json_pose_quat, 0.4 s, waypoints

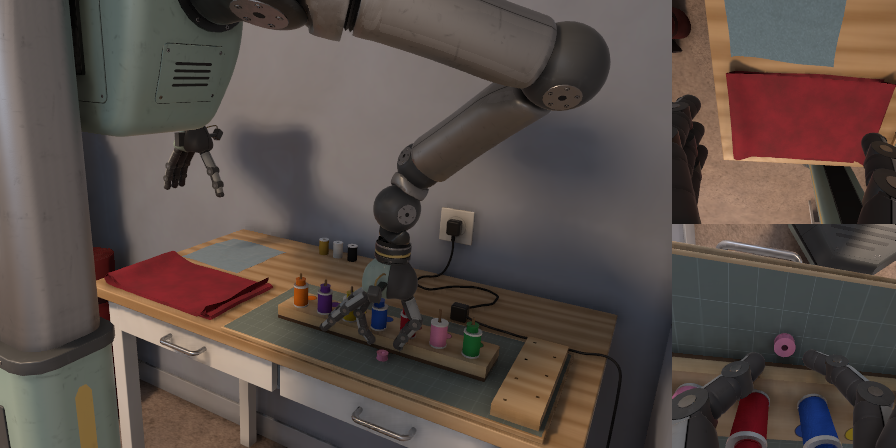R 348 -266 49, 0 3 -100, -24 97 3, 31, tips 0 -25 145, 23 103 129, 0 23 147, -23 102 129. L 480 319 213, 0 0 -100, 0 -100 0, 126, tips 0 76 145, 23 -74 147, 0 -74 147, -23 -74 147. Base. Camera -423 -632 501, 82 50 -28, 53 -85 3
{"right": {"position": [0.348, -0.266, 0.049], "rotation": [0.000, 0.120, -0.993, -0.016], "gripper": 0.031, "thumb": [0.000, -0.025, 0.145], "index": [0.023, 0.103, 0.129], "middle": [0.000, 0.023, 0.147], "ring": [-0.023, 0.102, 0.129]}, "left": {"position": [0.480, 0.319, 0.213], "rotation": [0.000, -1.000, 0.000, 0.001], "gripper": 0.126, "thumb": [0.000, 0.076, 0.145], "index": [0.023, -0.074, 0.147], "middle": [0.000, -0.074, 0.147], "ring": [-0.023, -0.074, 0.147]}, "base": [0.000, 0.000, 0.000]}

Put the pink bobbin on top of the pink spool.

{"right": {"position": [0.346, -0.266, 0.028], "gripper": 0.016, "thumb": [0.000, -0.017, 0.145], "middle": [0.000, 0.015, 0.147]}}
